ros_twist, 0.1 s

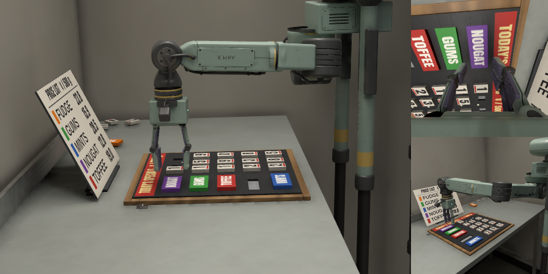R 627 406 64, 0 0 -100, 99 -13 0, 52. Base. Camera 594 1932 485, -3 -97 -23, -100 4 -4

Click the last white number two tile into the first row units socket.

twist: {linear: {x: -0.010, y: -0.259, z: 0.026}, angular: {x: 0.01, y: -0.01, z: -0.60}}
gripper: {position: 0.052}
cmd_vel: {linear: {x: 0.000, y: 0.000}, angular: {z: 0.00}}
